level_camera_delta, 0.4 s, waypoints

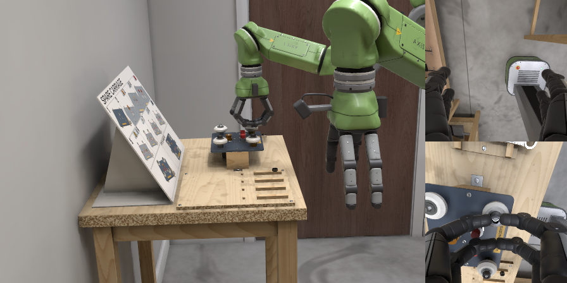R 95 433 1509, 0 100 0, 99 0 14, 8, tips 18 -12 130, 18 12 131, -18 6 128, -18 -7 128. L 203 326 800, 0 100 0, 1 0 100, 126, tips 18 74 147, 18 -74 147, -18 -74 147, -18 74 147. Base. Camera 1336, -1 30 95, 100 5 0

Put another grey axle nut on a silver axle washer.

R484501506499610500492t500505497i500491495m500496498r500503499 L500500500 B500500500
